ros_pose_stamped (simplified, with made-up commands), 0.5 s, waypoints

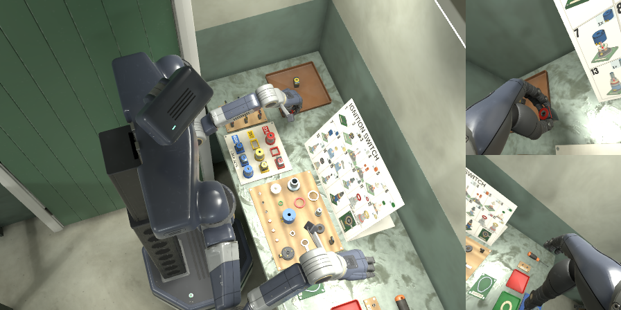R 381 -446 445, 0 0 -100, 100 0 0, 96, tips 15 -12 123, 21 106 124, 4 106 125, -13 107 122, -28 104 102. L 498 231 108, 1 1 -100, -95 -33 -1, 18, tips 15 -28 124, 24 -60 126, 6 -63 125, -10 -42 56, -22 -42 51. Base. Camera 23 -690 1838, 11 42 -90, 96 -29 -2
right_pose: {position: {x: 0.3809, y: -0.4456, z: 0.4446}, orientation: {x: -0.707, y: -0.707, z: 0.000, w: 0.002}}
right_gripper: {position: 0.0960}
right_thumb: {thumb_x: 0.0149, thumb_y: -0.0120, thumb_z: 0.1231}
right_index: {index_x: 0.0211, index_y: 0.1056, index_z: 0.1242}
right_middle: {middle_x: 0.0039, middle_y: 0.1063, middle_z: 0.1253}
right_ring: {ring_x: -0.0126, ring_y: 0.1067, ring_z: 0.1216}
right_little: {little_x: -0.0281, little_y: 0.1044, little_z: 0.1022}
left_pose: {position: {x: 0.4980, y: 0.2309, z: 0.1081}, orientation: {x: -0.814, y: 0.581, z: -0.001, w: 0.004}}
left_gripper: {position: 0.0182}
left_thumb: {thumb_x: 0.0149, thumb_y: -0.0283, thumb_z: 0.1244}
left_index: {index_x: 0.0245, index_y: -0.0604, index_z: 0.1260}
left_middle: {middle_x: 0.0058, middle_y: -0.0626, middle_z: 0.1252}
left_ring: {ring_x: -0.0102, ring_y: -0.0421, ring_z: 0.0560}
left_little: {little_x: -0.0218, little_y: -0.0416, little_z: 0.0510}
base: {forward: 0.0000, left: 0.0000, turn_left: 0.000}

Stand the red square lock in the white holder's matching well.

right_pose: {position: {x: 0.3806, y: -0.4456, z: 0.4447}, orientation: {x: -0.707, y: -0.707, z: 0.000, w: 0.001}}
left_pose: {position: {x: 0.4138, y: 0.1411, z: 0.0931}, orientation: {x: -0.737, y: 0.675, z: 0.003, w: 0.002}}
left_gripper: {position: 0.0038}
left_thumb: {thumb_x: 0.0189, thumb_y: -0.0573, thumb_z: 0.1134}
left_index: {index_x: 0.0212, index_y: -0.0438, index_z: 0.1198}
left_middle: {middle_x: 0.0053, middle_y: -0.0500, middle_z: 0.1198}
left_ring: {ring_x: -0.0101, ring_y: -0.0435, ring_z: 0.0553}
left_little: {little_x: -0.0211, little_y: -0.0408, little_z: 0.0518}
base: {forward: 0.0000, left: -0.0001, turn_left: 0.000}
